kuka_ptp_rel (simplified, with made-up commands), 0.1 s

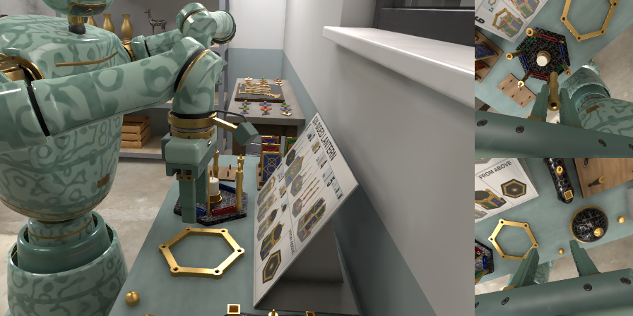R joints 113 59 -84 99 138 -125 82, 539 -333 221, 1 0 -100, 3 -100 0, 52. L joints 125 18 -88 108 148 -113 81, 425 24 265, -2 1 -100, -74 -67 0, 17. Torso joints 184. Base. Camera 709 -824 516, -19 91 -38, 98 22 3

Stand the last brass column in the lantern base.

L: PTP_REL {A1 -0.76, A2 -3.47, A3 -0.36, A4 -5.63, A5 -0.75, A6 -0.56, A7 -1.89}
L: GRIP(11.4)
